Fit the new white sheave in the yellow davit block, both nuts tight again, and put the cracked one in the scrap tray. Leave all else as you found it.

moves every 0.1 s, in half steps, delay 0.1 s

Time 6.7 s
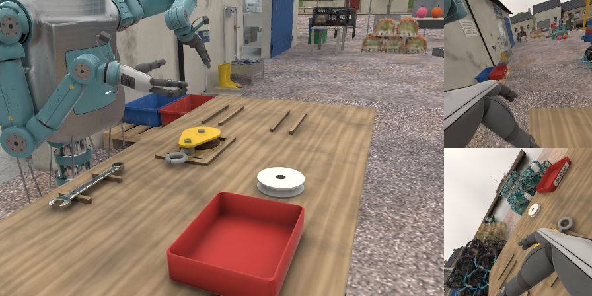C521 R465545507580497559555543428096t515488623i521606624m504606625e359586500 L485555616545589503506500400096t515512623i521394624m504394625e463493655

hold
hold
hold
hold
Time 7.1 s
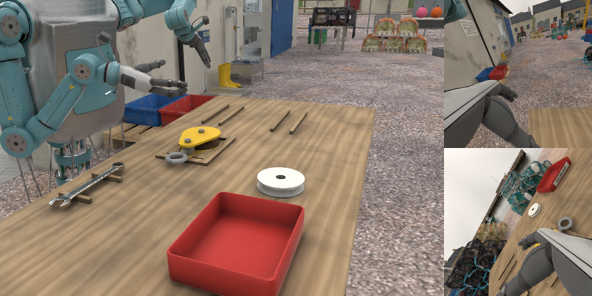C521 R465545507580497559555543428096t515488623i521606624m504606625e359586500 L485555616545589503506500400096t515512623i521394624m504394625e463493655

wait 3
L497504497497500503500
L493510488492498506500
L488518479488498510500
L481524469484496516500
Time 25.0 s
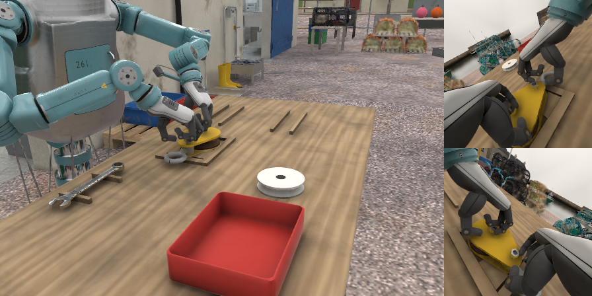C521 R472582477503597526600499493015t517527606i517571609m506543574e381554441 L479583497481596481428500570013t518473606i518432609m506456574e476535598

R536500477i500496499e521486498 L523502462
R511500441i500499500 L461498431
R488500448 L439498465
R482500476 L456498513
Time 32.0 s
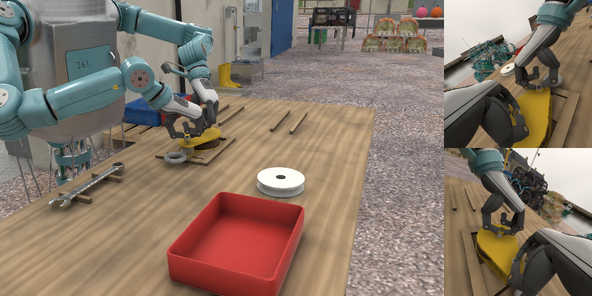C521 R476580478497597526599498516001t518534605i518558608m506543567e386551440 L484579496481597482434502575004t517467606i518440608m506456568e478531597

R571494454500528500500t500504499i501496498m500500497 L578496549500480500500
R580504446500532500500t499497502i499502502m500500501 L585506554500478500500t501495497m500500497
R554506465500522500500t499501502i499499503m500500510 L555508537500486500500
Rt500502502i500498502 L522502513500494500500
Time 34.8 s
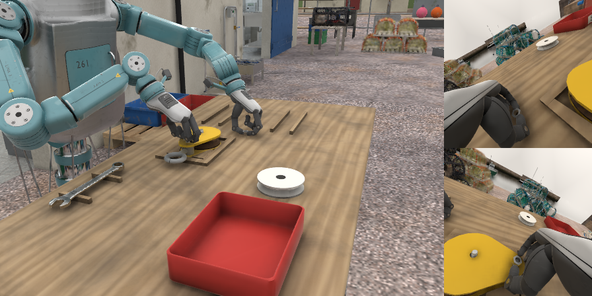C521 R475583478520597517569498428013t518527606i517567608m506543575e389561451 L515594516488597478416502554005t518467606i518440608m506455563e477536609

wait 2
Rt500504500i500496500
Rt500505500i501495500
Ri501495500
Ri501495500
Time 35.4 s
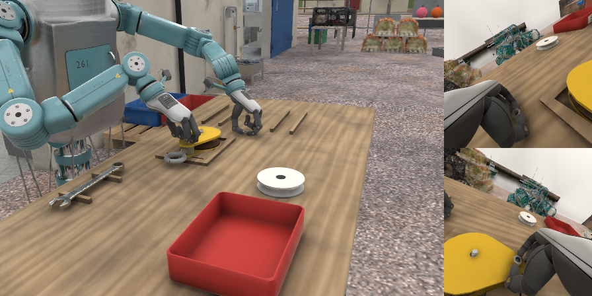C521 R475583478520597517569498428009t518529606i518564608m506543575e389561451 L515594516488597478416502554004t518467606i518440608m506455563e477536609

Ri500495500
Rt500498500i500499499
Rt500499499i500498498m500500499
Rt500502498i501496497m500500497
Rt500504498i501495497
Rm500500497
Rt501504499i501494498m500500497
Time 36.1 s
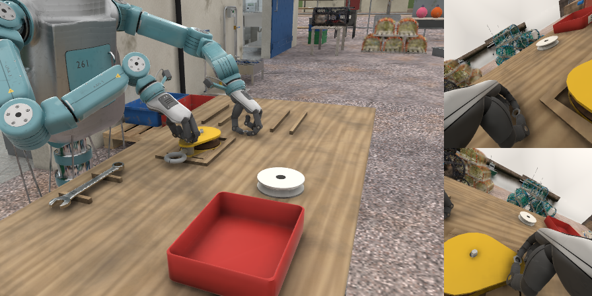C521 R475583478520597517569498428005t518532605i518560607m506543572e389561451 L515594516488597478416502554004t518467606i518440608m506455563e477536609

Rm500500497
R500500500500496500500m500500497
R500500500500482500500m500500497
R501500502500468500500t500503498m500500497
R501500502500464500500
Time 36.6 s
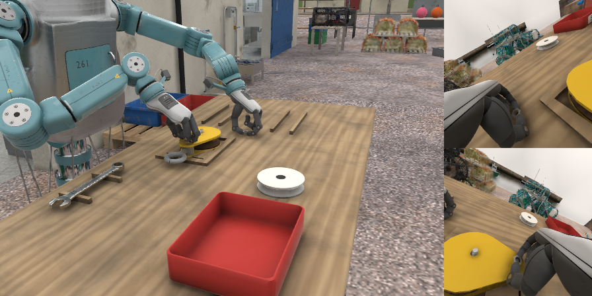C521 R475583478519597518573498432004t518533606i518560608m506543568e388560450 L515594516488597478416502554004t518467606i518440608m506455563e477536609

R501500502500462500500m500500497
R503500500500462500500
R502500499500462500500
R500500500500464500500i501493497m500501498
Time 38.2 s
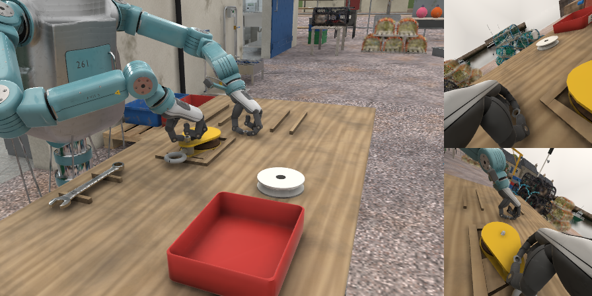C521 R476583478494596526595498531005t519533606i518560608m506545563e387549440 L515594516488597478416502554004t518467606i518440608m506455563e477536609

R498498501498462501500
R498498501498462501500t498503498m500501500
R498498501500462500500
R498498501500462500500
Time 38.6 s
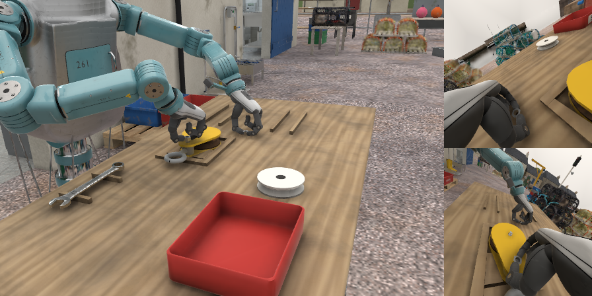C521 R476583478487597523583498556005t519532606i518561609m506545563e393547442 L515594516488597478416502554004t518467606i518440608m506455563e477536609

R500500500498462501500
R500500500498464501500 Lt499496498i501506496
R500500500500468500500
R500500500500480500500
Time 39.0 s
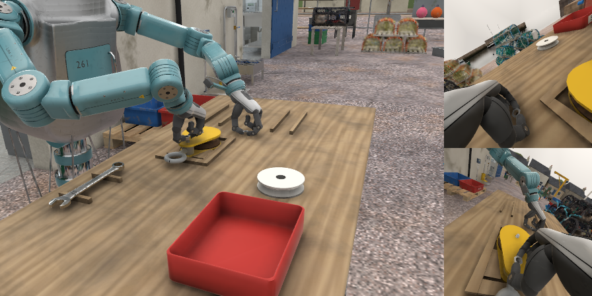C521 R475583478481596519565498576005t517533606i518560608m506545563e401545445 L515594516488597478416502554004t518467606i518440608m506455563e477536609

hold
hold
R500498500
R502492499500502500500
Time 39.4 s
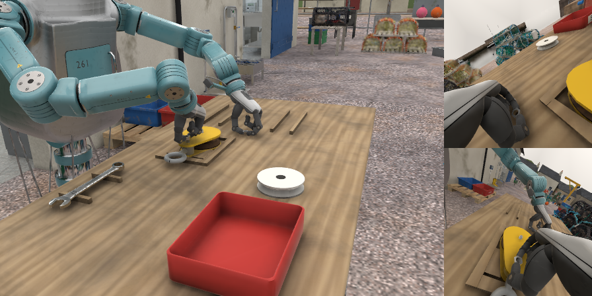C521 R475583478480596517558498581005t517533606i518560608m506545563e403544447 L515594516488597478416502554004t518467606i518440607m506455563e477536609

R506474495500508500500e498484488
R511462491500514500500
R521472485500524500500
R530490480500534500500
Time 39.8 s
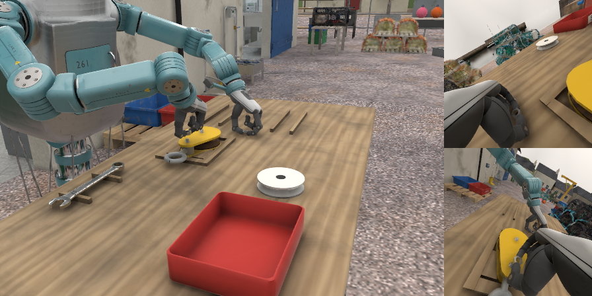C521 R476578477481597518562498578005t517533606i518560608m506545563e403541445 L515594516488597478416502554004t518467606i518440607m506455563e477536609

R535502476500538500500
R535506476500540500500
R533506475500540500500
R533504475499540498500
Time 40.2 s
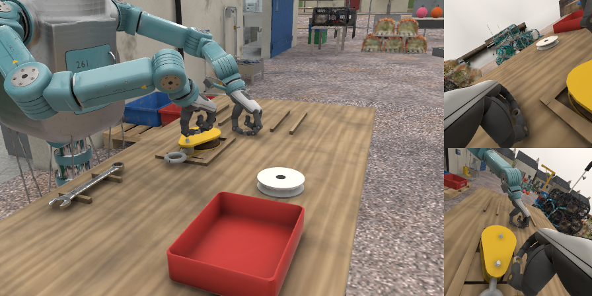C521 R483577473485596522580498560005t517533606i518560608m506545563e402541444 L515594516488597478416502554004t518467606i518440607m506455563e477536609

R535504476499540498500
R533506477500540500500
R533506477500540500500
R533506477499540498500
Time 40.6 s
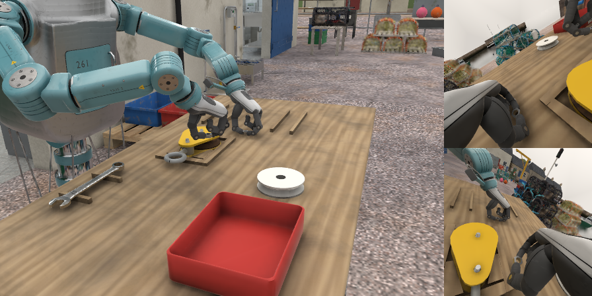C521 R490578468492596525594498534005t517533606i518560608m506545563e401541444 L515594516488597478416502554004t518467606i518440607m506455563e477536609

R534504479499538498500
R534506479500538500500
R535506476500540500500
R535510476500540500500
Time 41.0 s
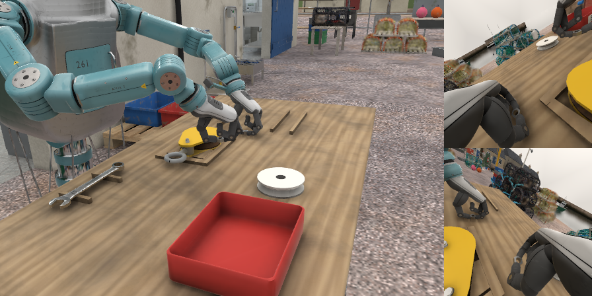C521 R498579464500596526600498507005t517533606i518560608m506545563e403541445 L515594516488597478416502554004t518467606i518440607m506455563e477536609

R532524479499536498500
R527542482499532498500
R515558490500520500500
R505560496
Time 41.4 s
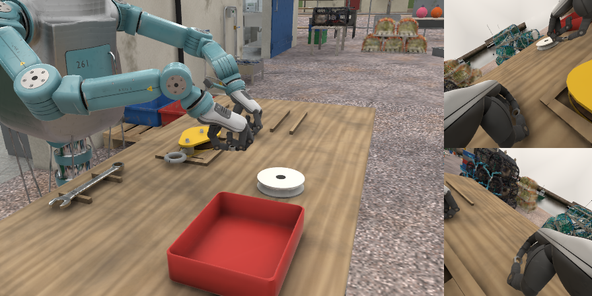C521 R505584459507596525598498480005t517533606i518560608m506545563e405543448 L515594516488597478416502554004t518467606i518440607m506455563e477536609

R500544500
R500524500
R500510500
hold
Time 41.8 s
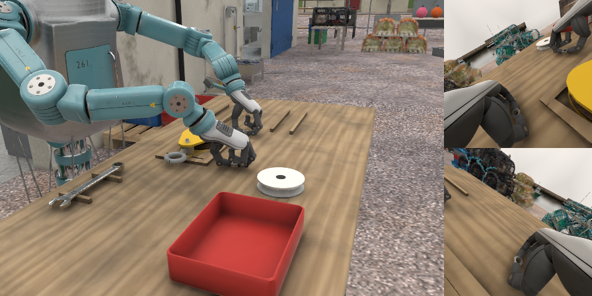C521 R505593459508596525597498477005t517533606i518560608m506545563e406546451 L515594516488597478416502554004t518467606i518440607m506455563e477536609

hold
hold
Rt500501499i500496498 Lt500498499i501503499
Rt500501500i500499500 Lt499500500i500501500
Rt500499500i500501500 Lt500501500i500499500
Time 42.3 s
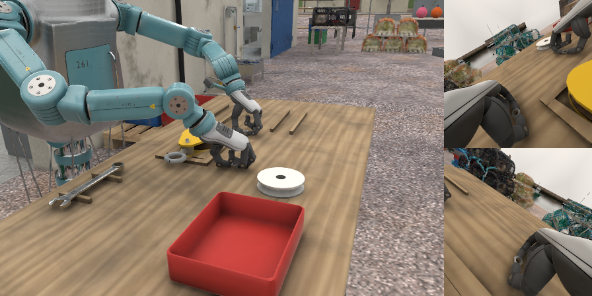C521 R505594459508596525597498477005t517533606i518560608m506545563e405546451 L515594516488597478416502554004t518467606i518440607m506455563e477536609

Rt500498500i500502500 Lt500502500i500499499
Rt500497501 Lt500503500i500498499
Rt500496501i500503499 Lt500504500i500498499
Rt499491500i499509499m500499504 Lt499509501i498491500m500501504
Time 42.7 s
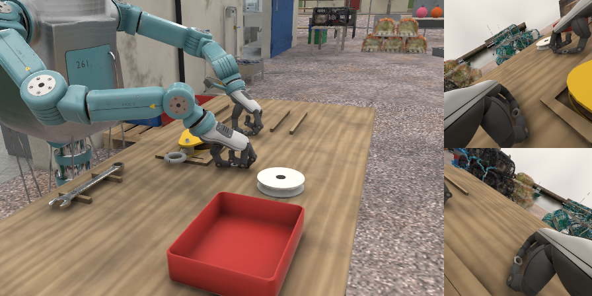C521 R505594459508596525597498477008t517530606i518562608m506545563e405546451 L515594516488597478416502554008t518469606i518438607m506455563e477536609

Rt499485499i498514499m500498507 Lt498516501i498486501m500502507
Rt498480503i497516504m500498507 Lt498521505i498483506m500501509
Rt496481504m500499507 Lt497526512i498482514
Rt497485505m500500505 Lt496531515i498485517m500499505
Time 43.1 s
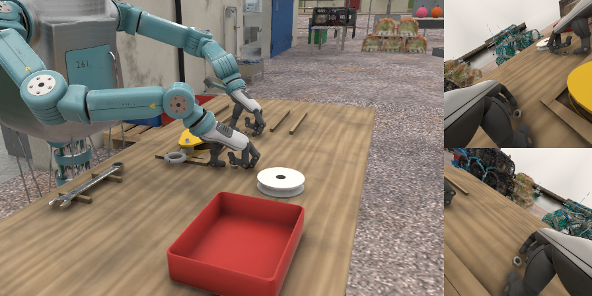C521 R505593459508596525597498477031t516515608i516578610m506543569e405546451 L515593516488597477416502554030t516485608i516423610m506457570e477535609

Ri500502501 Lt493531510i500479513
Rt497494503 L495528504503500503500t497529502i501481504
Rt498496502m500500501 Lt498524496i501490500
Rt498498502 Lt498513495i500498499
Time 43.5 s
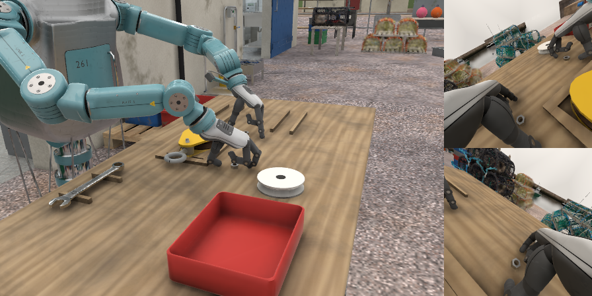C521 R506592458508596525597498477041t514507611i515581612m506543573e406545451 L516590515486596477416501554070t517512622i516398625m506456574e478534608

Rt499498502 Lt499502499
Rt500498502 Lt498495501i499503501
Rt500499502 L498526504t498492503i499504501
R500508500t500500502e495498494 L498520504t498488504
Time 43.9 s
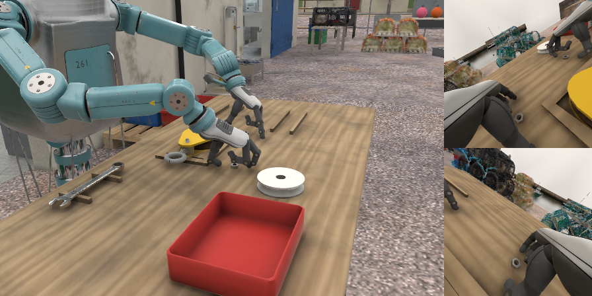C521 R505592459507596525597499477039t514508612i515581612m506543574e406545451 L515590516488596476416502554079t517520619i516396624m506456574e477535609

R500494500t500500502 L500508503t499485505i499505501
R500470500t500501501 L500488503t497482505i498507502
R503438500499500498500 L501462502t497481505
R494422505t501504498 L497438500
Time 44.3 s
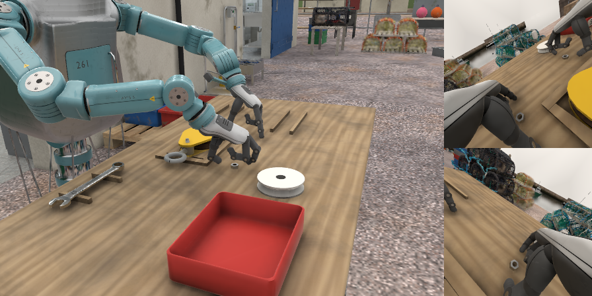C521 R505588458507597525597499477039t514509614i515581612m506543574e405544449 L515589516487597478416501554063t515506624i515400625m506456574e478534609

R480426517497504500500 L492426496496498501500t500501501i500499500
R467448525496508501500t501502498 L478440492493496504500t501507499i501497499
R457474536495510504500t500501499 L462462485490494506500t501508499
R448496541494510505500 L452486483486492509500i501499500
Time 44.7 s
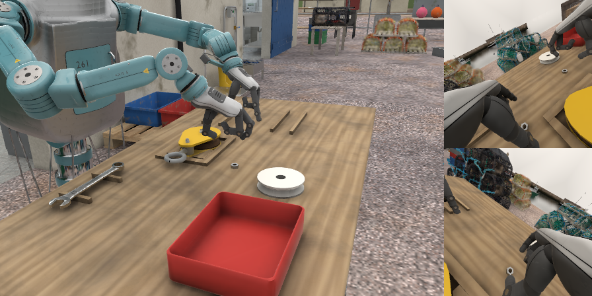C521 R502575461508597523597498474035t515512612i515581612m506543574e403540445 L513576515486596475415502553060t514503625i514399625m506456574e479529611

R447502542494510505500 L448498481485492510500e496514511
R448504544494510505500 L446502483485492510500t500501500e495516509
R448504544493510504500 L446506483485494510500
R447504542493510504500e485506494 L448506481485494510500
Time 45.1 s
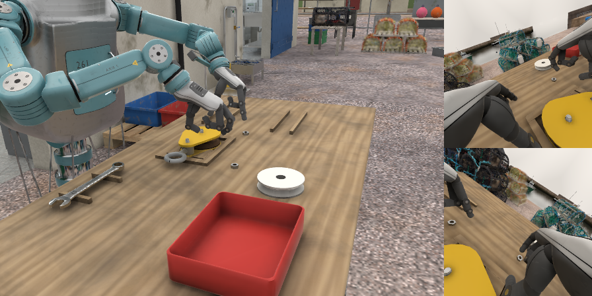C521 R491575470507598518594499467035t515512611i515581612m506543574e398543442 L502575511482592465412501548065t515508624i515399625m506456574e478532613

R447504542494510505500 L448506481485492510500
R454504539495508504500 L452504483486492509500
R463504531495508504500 L460504487488494507500
R476504521 L474504491491496505500
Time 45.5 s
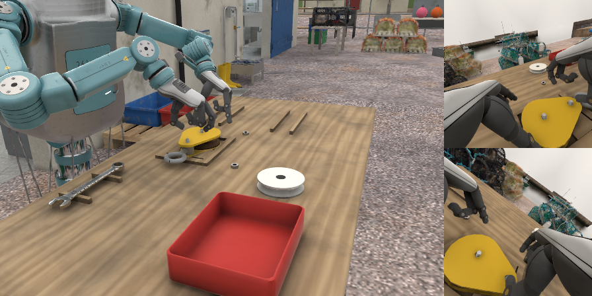C521 R479575479506599512592500460035t515512611i515581612m506543574e395545442 L490575507478586453409500542065t515508624i515399625m506456574e476537614

hold
hold
R500500500 L500500500
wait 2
Rt501496503i500507502m500501505
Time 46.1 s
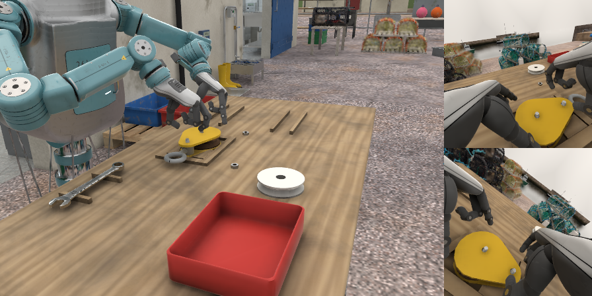C521 R477576481505599511591500458035t515512611i515581612m506543574e395546442 L488576506477584450409500541065t515508624i515399625m506456574e475540614

Rt501482508i501522503m499510522
Rt501466506i503536500m497545540
Rt500457493i506537495m498578531
Rt498468488i505528491m499577511
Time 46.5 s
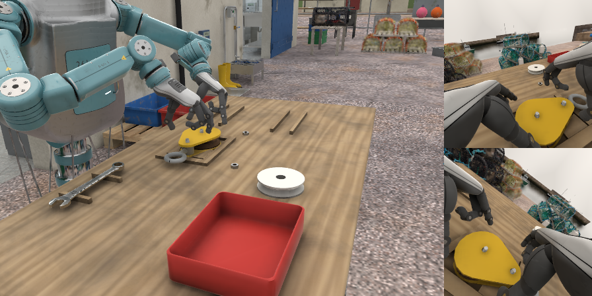C521 R477576481505599511591500459083t516489620i517609615m506565607e395546442 L488576506477584450409500541065t515508624i515399625m506456574e475540614

hold
Rt499493493i501506497
Rt500498497
Rt501503503i500498502m500498502 L500502500
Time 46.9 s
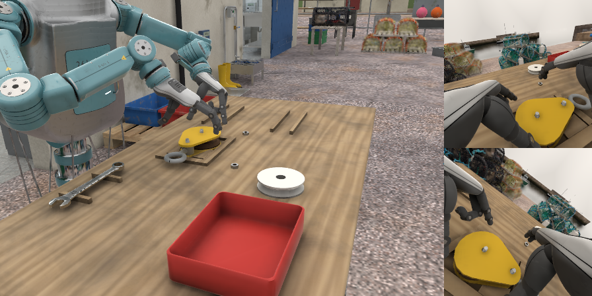C521 R477576481505599511591500459096t515464607i521630607m504629609e395546442 L488576506477584450409500541065t515508624i515399625m506456574e475540614

R500506500t500510508i500491507m500491507 L499508498
R501514502t500512509i500487510m500489510 L499516496
R501522502t500510507i500488509m500489509 L498524494
R501526502t500507504i500489508m500488508 L498530494500502500500
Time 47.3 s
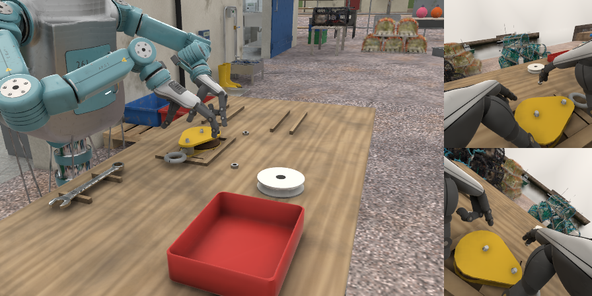C521 R477577481505599511591500459096t515473614i521620615m504621616e395546443 L488578505477584450409500541065t515508624i515399625m506456574e475541613

R500526500t500504503i500489508m500487508 L496530493
R500526500t500503502i500489507m500488506 L495524488
R500520500t500503502i500487505m500488503 L495516488
R500514500t500505503i500486503m500488501 L496508493
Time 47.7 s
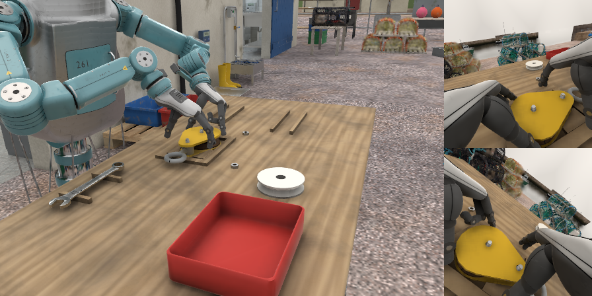C521 R477583481505599511591500459096t515480619i521608623m504607625e394549443 L487583504477584451409500542065t515508624i515398625m506456574e474544612

Rt500508504i500488501m500488500
Rt500509504i501492499m500488500 L499500498
R500500500t500512503i501492499m500488500 L499500498
Rt500511502i500489500m500488500
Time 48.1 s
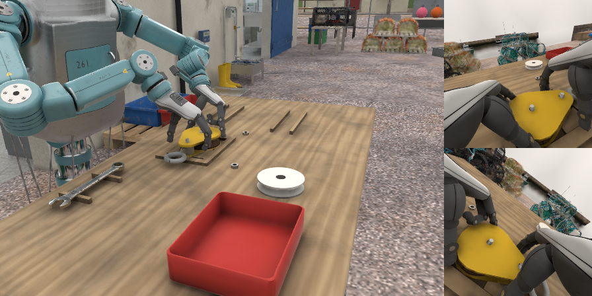C521 R477584481505599511591500459089t515488623i521592625m504592625e393549444 L487584503477584451409500542066t515508624i515398625m506456574e473544611

Rt500509501i500488500m500490500 Li500501500
Rt500510500i500495500m500495500
Rt500512500i500501500m500497500 Li500501500
Rt500512500
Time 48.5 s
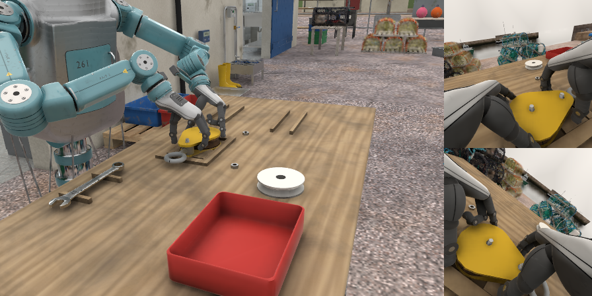C521 R477584481505599511591500458066t515501624i521583625m504581625e393549444 L487584503477584451409500542066t515508624i515399625m506456574e473544611

Rt500507500i500499500
Rt500502501i500495500m500497500
Rt501506500i500491499m500496499 Lt500495500i500503501
Rt501511500i500489499m500495499 Lt500492501
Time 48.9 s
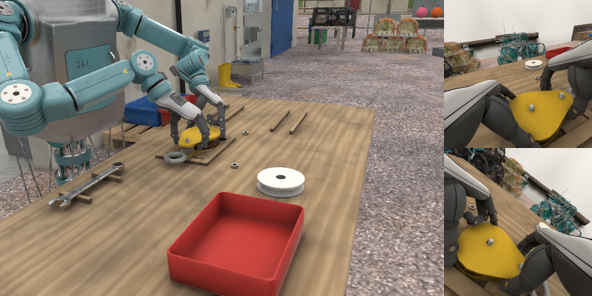C521 R477584481505599511591500459059t515508624i521584626m504580625e393549444 L487584503477584451409500542066t515508624i515398625m506456574e473544611

Rt501512499 Lt500495501i500508502m500500499
Rt501513499i500489499m500496499 Lt501492502i501513502m500500497
Rt501513499m500496500 Lt501489503i500517503
Ri500488499 Lt501487502m500500497
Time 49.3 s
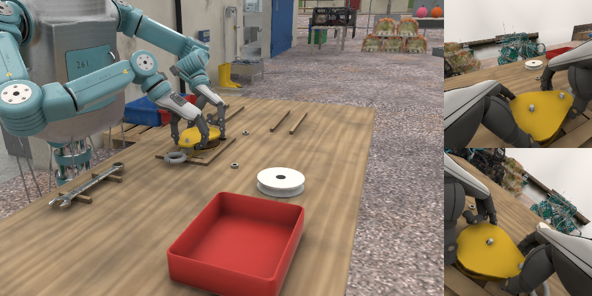C521 R477584481505599511591500458053t514510625i521582625m504575624e393550444 L487584503477584451409500542062t515506625i515402626m506456572e473544611

R500494500 L499498498t501486502i501514502m500500497
R501490502 L499492498m500500497
R501484502 L499486498m500500497e506488498
R500480503t502510499i499490499m500499499 L499478498m500500497e507484499
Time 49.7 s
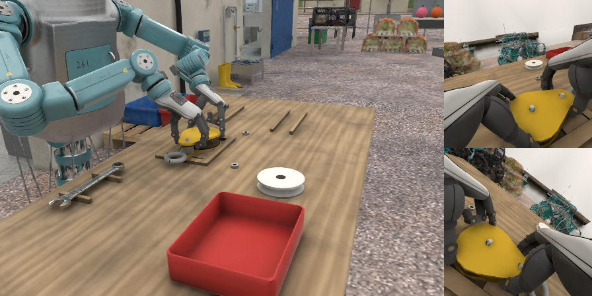C521 R477583481505599511591500458052t514510624i521581625m504573625e393549444 L487583503477584451409500542061t514505625i514403626m506456569e473544611

R498470504t502509500 L498468501e508482501
R501456507t502508500i500491500 L498454504m500500497e511478504
R506456529m500500501 L503456526e509476526
R513474565t502510500 L512474563500500500500m500500497e502480561
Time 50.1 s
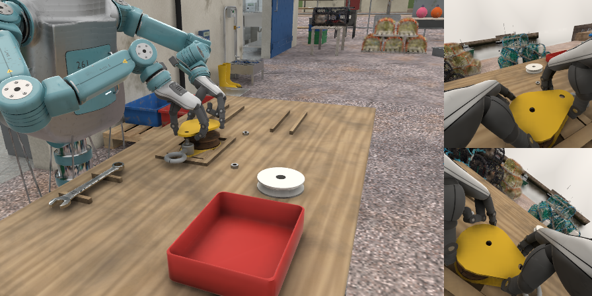C521 R477576482505599511591500458053t514509624i521581625m504573624e395547443 L487576504477584451409500542061t513505625i514403626m506456565e475541611

R519492594t503512499i500491499m500499500 L516492591500498500500e494484589
R519500604500498500500 L518500602
R519502604t503510499e558504563 L517502601
R519502604499498498500 L517502601500500500500
